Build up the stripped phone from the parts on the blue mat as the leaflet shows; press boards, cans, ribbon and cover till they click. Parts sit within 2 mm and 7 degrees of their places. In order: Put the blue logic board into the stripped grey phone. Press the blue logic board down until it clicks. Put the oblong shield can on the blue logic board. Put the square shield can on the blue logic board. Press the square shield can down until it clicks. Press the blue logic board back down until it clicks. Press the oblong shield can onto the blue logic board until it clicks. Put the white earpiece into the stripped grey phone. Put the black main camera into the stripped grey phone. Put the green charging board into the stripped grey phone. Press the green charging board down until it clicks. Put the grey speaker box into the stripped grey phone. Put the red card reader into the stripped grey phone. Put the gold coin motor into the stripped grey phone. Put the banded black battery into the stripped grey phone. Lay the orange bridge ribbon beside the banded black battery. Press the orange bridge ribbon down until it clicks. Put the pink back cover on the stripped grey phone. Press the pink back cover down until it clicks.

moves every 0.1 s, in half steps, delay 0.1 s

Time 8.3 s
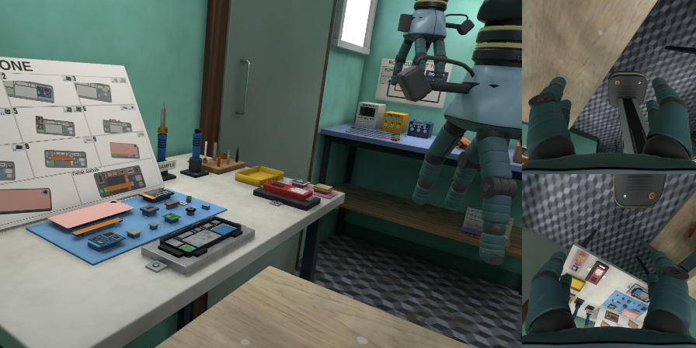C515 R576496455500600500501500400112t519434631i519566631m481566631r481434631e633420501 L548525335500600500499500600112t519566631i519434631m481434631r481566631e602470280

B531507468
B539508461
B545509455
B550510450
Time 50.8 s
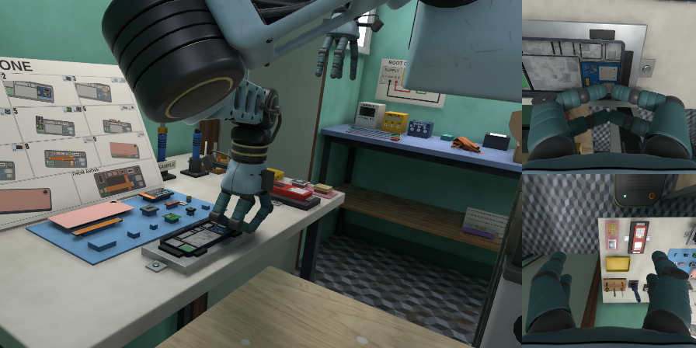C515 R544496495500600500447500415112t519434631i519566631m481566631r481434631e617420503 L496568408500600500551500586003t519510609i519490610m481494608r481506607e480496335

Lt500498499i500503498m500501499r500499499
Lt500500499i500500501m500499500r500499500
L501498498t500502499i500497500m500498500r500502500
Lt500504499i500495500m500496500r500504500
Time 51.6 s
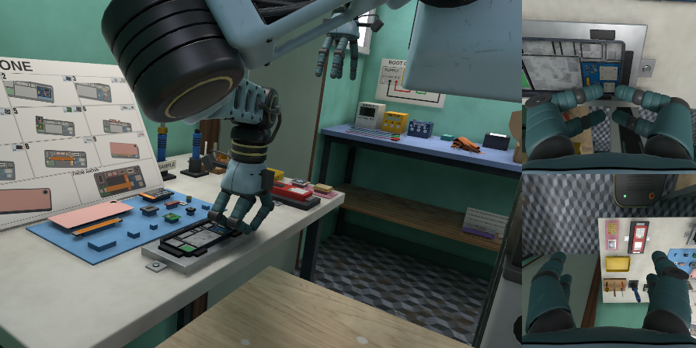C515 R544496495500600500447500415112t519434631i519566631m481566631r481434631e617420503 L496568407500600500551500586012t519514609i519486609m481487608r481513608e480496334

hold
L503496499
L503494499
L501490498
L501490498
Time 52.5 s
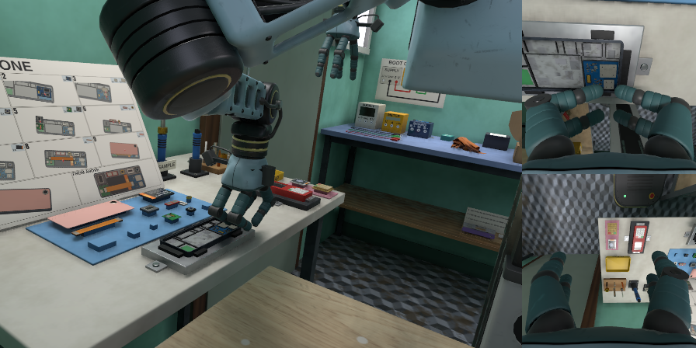C515 R544496495500600500447500415112t519434631i519566631m481566631r481434631e617420503 L497566408500600501551499586012t519514609i519486610m481486609r481514608e480495334

L509502510509500495500
L505502509508500497500
hold
L502500501
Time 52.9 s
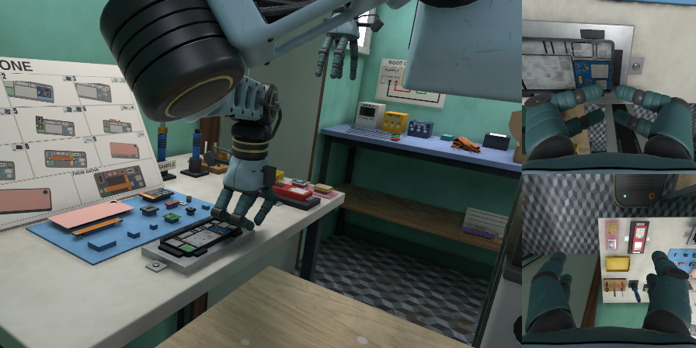C515 R544496495500600500447500415112t519434631i519566631m481566631r481434631e617420503 L498566410503600505551494586012t519514609i519486610m481486609r481514608e480496334

hold
hold
L501506498
L501512498
L503516499
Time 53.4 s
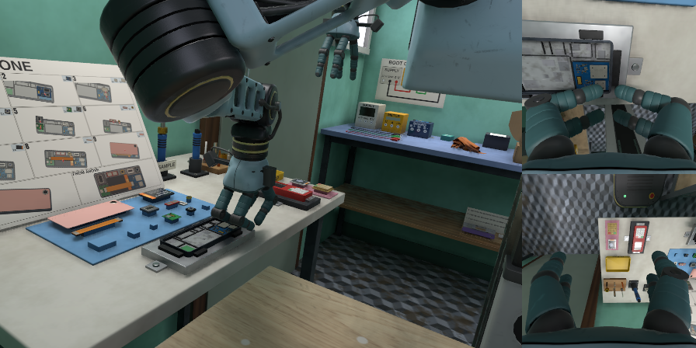C515 R544496495500600500447500415112t519434631i519566631m481566631r481434631e617420503 L498567410503600506551493586012t519514609i519486610m481486609r481514608e480496333

L503516499
L501516498
L503516499
hold
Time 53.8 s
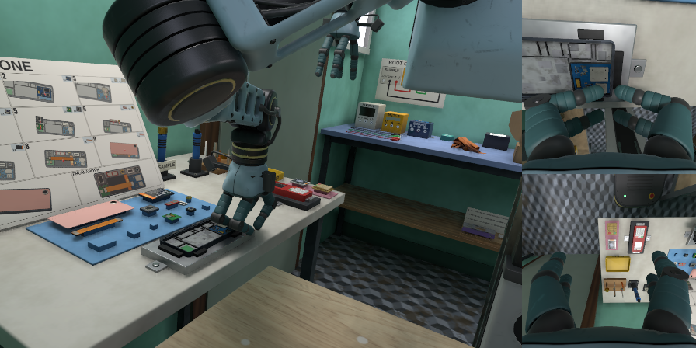C515 R544496495500600500447500415112t519434631i519566631m481566631r481434631e617420503 L498569410503600506551493586010t519514609i519487606m481486609r481514608e481497334

Li500498505
Li500497506
Lt500501501i500497507
hold
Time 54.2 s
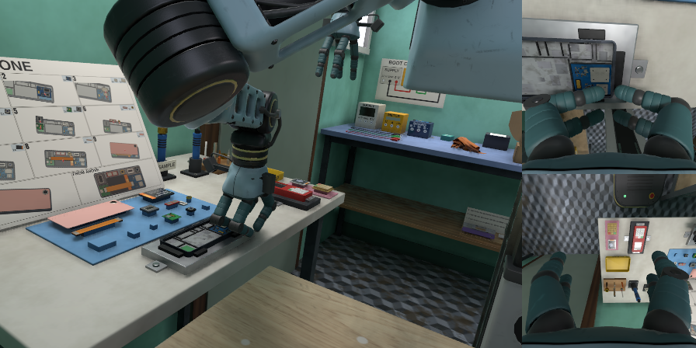C515 R544496495500600500447500415112t519434631i519566631m481566631r481434631e617420503 L498569410502600506551493586010t519514608i519488605m481486609r481514608e481497333

Li500496508
Li500496508
L504510501t500501502i500496509
L504514501i500495509
L504516501i500495509
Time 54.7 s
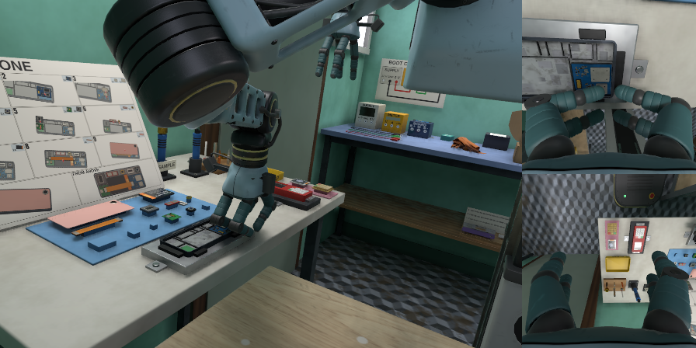C515 R544496495500600500447500415112t519434631i519566631m481566631r481434631e617420503 L497569410502600506551493586010t519514609i519488606m481486609r481514608e481497333

L504518501i500494509
Li500494510
Li500493510
Li500493511
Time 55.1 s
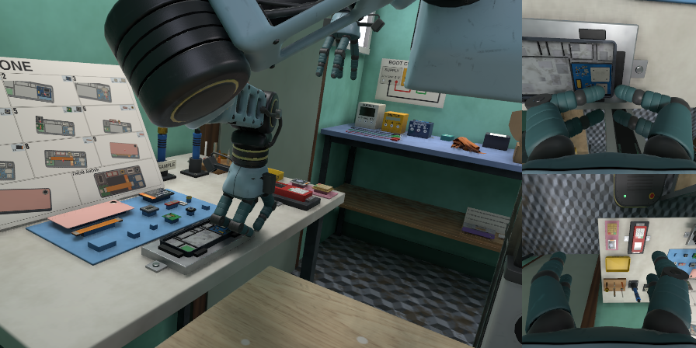C515 R544496495500600500447500415112t519434631i519566631m481566631r481434631e617420503 L497569410502600507551493586010t519514609i519488607m481486609r481514608e481497333

Li500492511
L504514501t500505501i500487511m500496500r500504500
L504500501i500485511
L502484501498500495500t500506501i500483512m500497500
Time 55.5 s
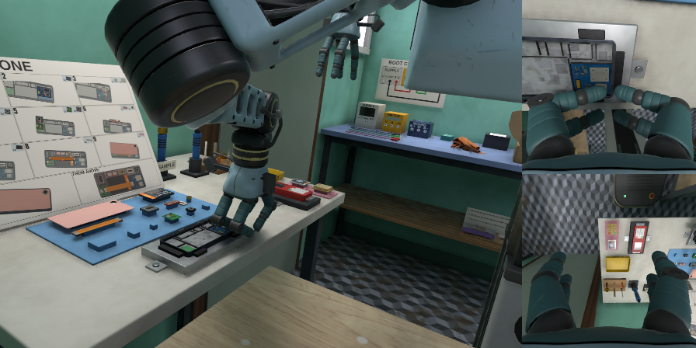C515 R544496495500600500447500415112t519434631i519566631m481566631r481434631e617420503 L498569410502600507551493586010t519515609i519489607m481485609r481515609e481497334

L494478509498490495500t500502500i500483511
L483478517498476495500t500499499i500484508
L469486535498454495500
L455492553498434495500i500496500
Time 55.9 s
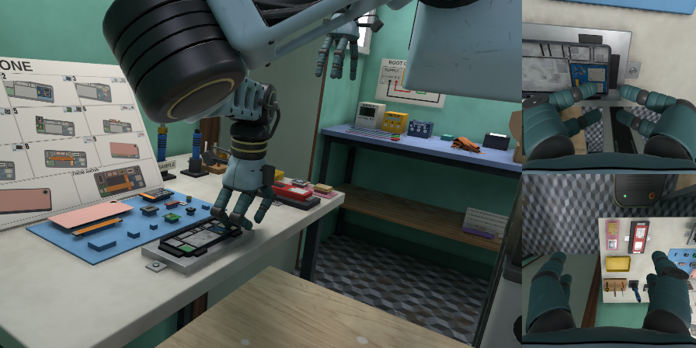C515 R544496495500600500447500415112t519434631i519566631m481566631r481434631e617420503 L497566412504600506544493590027t519518609i519475617m481483609r481517609e480497336

L434496575498416495500i500500497
L413500590498404493500i500506496
L398506602501400492500i500514494
L412510599503400488500i500512494
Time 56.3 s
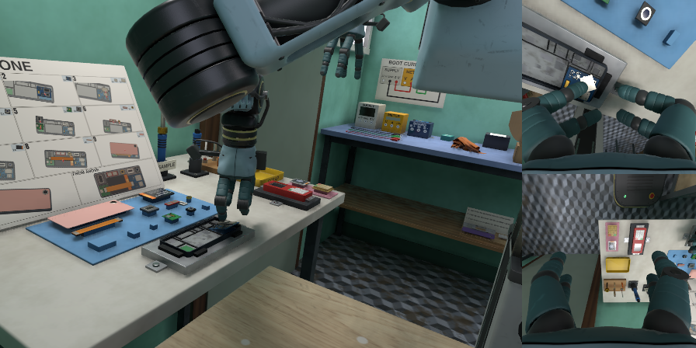C515 R545495494500600500447500415112t519434631i519566631m481566631r481434631e617420503 L488564423505600506493495600029t519517609i519472615m481483609r481517609e481500347

L428500590504398491500i500508495
L439494584505398493500i500505497
L445492575507404494500
L448498568506416496500
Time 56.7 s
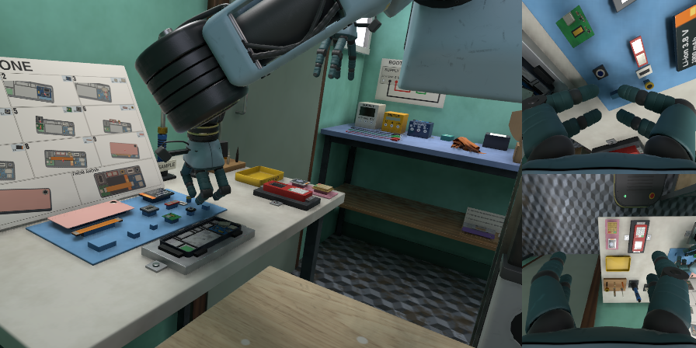C515 R544496495500600500447500415112t519434631i519566631m481566631r481434631e618420503 L474565440507599511438496578019t519517609i519482610m481483609r481517609e482502360

L456504552505436498500
L469508535504456500500
L485506518
L495502507502490501500
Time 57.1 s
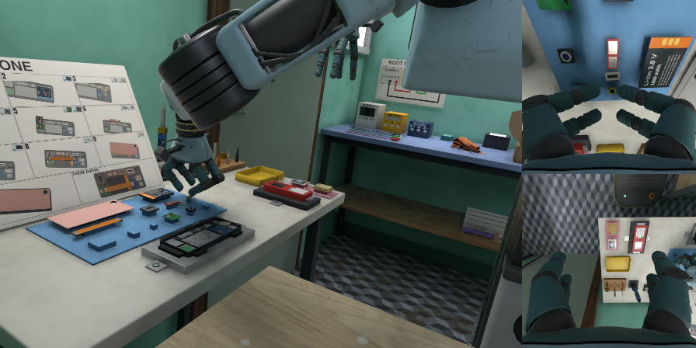C515 R544496495500600500447500415112t519434631i519566631m481566631r481434631e617420503 L467566448505599515414497551019t519517609i519482609m481483609r481517609e484502367

hold
hold
L501500498
hold
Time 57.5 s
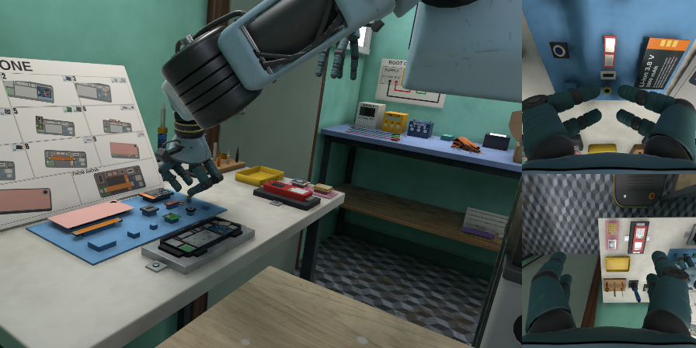C515 R544496495500600500447500415112t519434631i519566631m481566631r481434631e617420503 L467566449504599515413496548019t519517609i519482609m481483609r481517609e484502367

hold
hold
hold
hold
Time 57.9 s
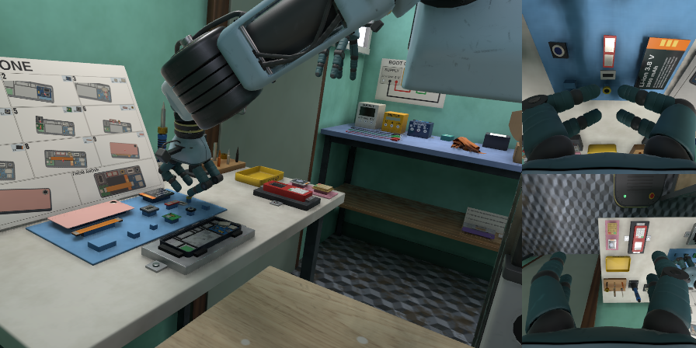C515 R544496495500600500447500415112t519434631i519566631m481566631r481434631e617420503 L467566449504599515413496548019t519517609i519482609m481483609r481517609e484502367

hold
L500500496
hold
hold
L501498498
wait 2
L501506496
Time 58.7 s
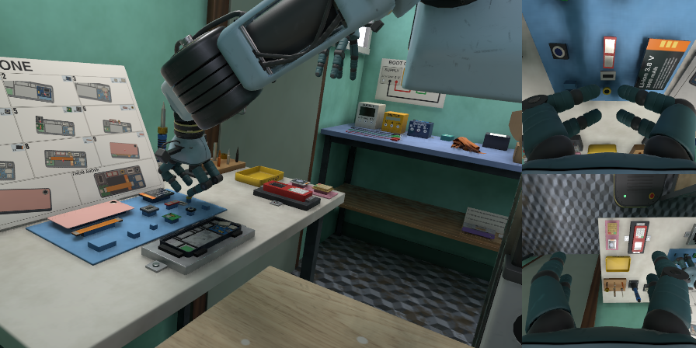C515 R544496495500600500447500415112t519434631i519566631m481566631r481434631e617420503 L467566449504599515413496548019t519517609i519482609m481483609r481517609e484502367

L501514496
L501520496
L501520496
L501516496
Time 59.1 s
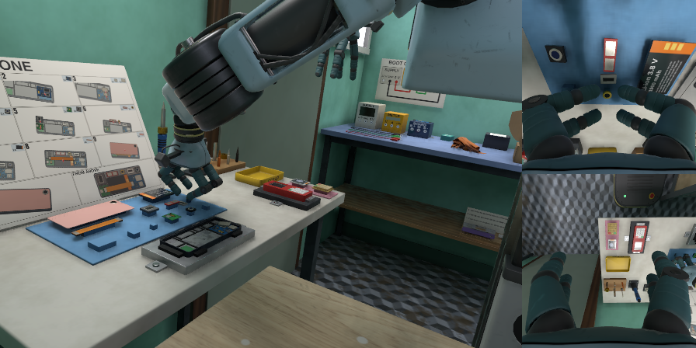C515 R544496495500600500447500415112t519434631i519566631m481566631r481434631e617420503 L467569449504599515413496548019t519517609i519482609m481483609r481517609e485502367

L501512496
hold
hold
hold
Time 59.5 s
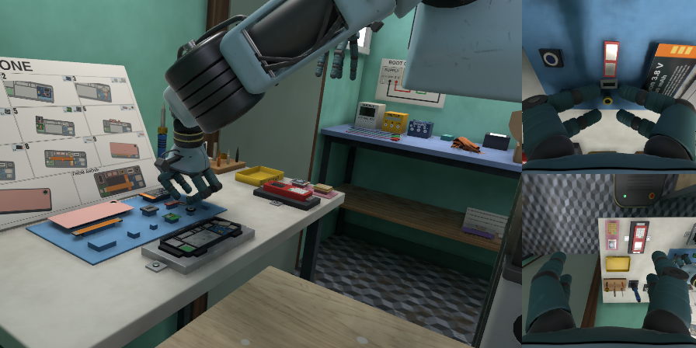C515 R544496495500600500447500415112t519434631i519566631m481566631r481434631e617420503 L467571449504599515413496548019t519517609i519482609m481483609r481517609e485503367

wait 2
Lt500495500i500505499m500505500r500496500
hold
Lt500495500i500505500m500505500r500496500
Lt500495500i500505500m500505500r500496500
Lt500495500i500505500m500505500r500496500
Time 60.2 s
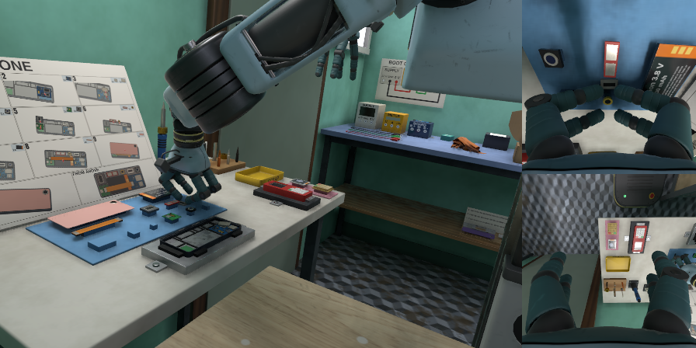C515 R544496495500600500447500415112t519434631i519566631m481566631r481434631e617420503 L467571448504599515413496548010t519513609i519487609m481487609r481514609e485503367

Lt500501500i500500499m500505500r500496501
Lt500501499m500505500r500496500
Li500500498m500505500r500495500
Lr500495500
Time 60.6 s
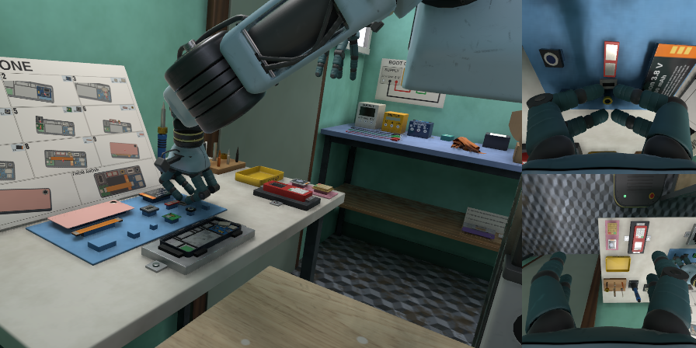C515 R544496495500600500447500415112t519434631i519566631m481566631r481434631e617420503 L467571448504599515413496548010t519513609i519487609m481493609r481509609e485503367

Li500501500m500500499r500499500
Lt500498499i500503499m500502498r500498498
Lt500495500i500504500m500502499r500497499
Lt500499500i500501499m500502499r500498499
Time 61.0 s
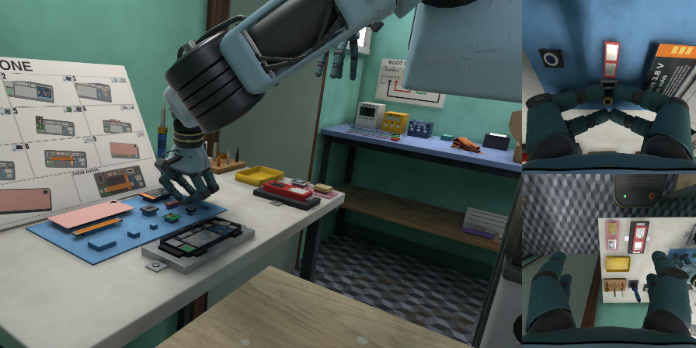C515 R544496495500600500447500415112t519434631i519566631m481566631r481434631e617420503 L467571448504599515413496548010t519513609i519487609m481494609r481507609e485503367

Lt500498499i500504498m500504498r500496498
Lt500498497i500506495m500505496r500495496
hold
L501498498t500496497i500506496m500505496r500495496
L501490498t500496498m500505497r500495497
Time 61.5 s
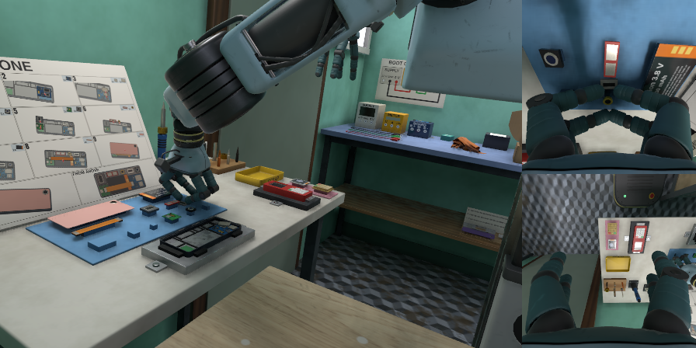C515 R544496495500600500447500415112t519434631i519566631m481566631r481434631e617420503 L467571448504599515413496548010t519513609i519487609m481495609r481507609e485503367

L501482498
L501470498i500502499
L504466489502510501500t500497502i500502503m500501500r500498500
L505474487502512501500
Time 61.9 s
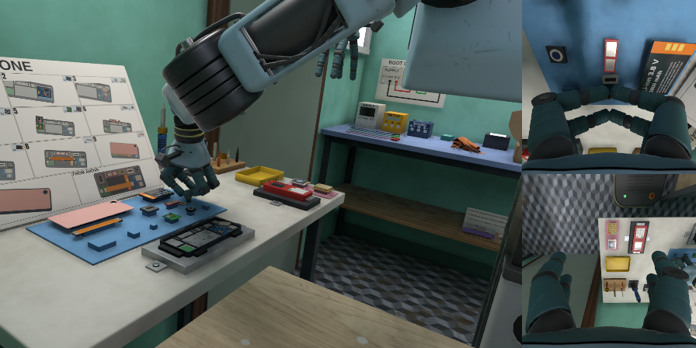C515 R544496495500600500447500415112t519434631i519566631m481566631r481434631e617420503 L467567448504599516413496549000t519508607i519493606m481495609r481507609e484502366

L504486489500510500500t500497502i500502503
Lt500501500i500500501m500502499
Lt500499498i500502498m500504497r500496497
Lt500498498i500502498r500495497
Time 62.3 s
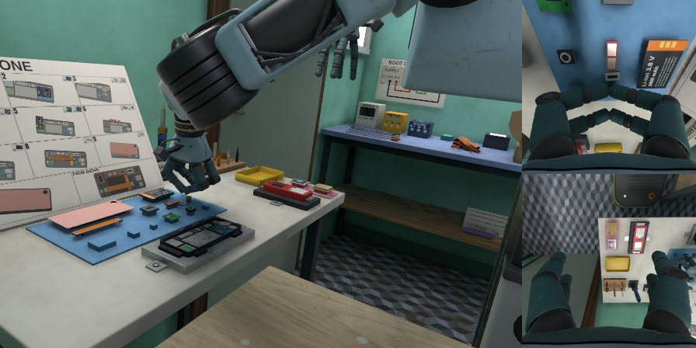C515 R544496495500600500447500415112t519434631i519566631m481566631r481434631e617420503 L468565447505599515415496553000t519507609i519493609m481494610r481507610e484502365

Li500503498m500505497r500494497
Li500502500m500504498r500496498
Li500502500
Li500501499m500503497r500497497
Lt500499499m500503497
L507498488500508500500t500500499i500500499m500501498r500499498
L517498474499520502500t500503500i500497500m500497499r500503499
L531498454497538501500t500506501i500494501m500492500r500507500
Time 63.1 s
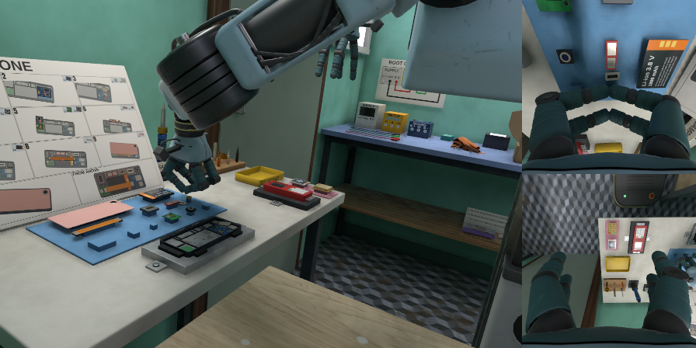C515 R544496495500600500447500415112t519434631i519566631m481566631r481434631e617420503 L468565447505599515416496554000t519507609i519493608m481494609r481506609e484502365

L544498438496554500500t500506501i500494501m500492500r500508500
L555498421493570502500r500506500
L564500407492582503500t500502500r500503500
L571500401492590503500m500499500
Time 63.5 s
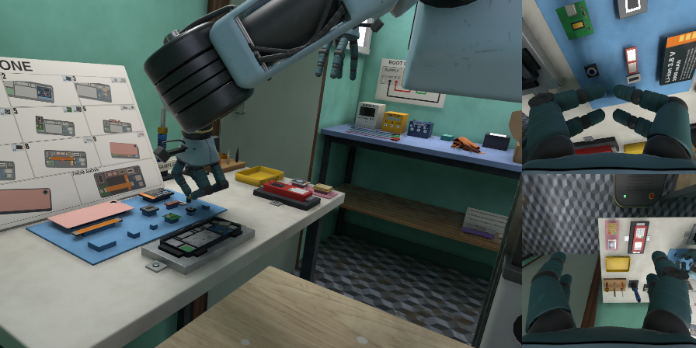C515 R544496495500600500447500415112t519434631i519566631m481566631r481434631e617420503 L474565438507599511434496575009t519513609i519488609m481487609r481514609e482502356

L573500396494592504500
L570500403494588504500r500499500
L563500411494578504500m500501500
L549502431495562502500
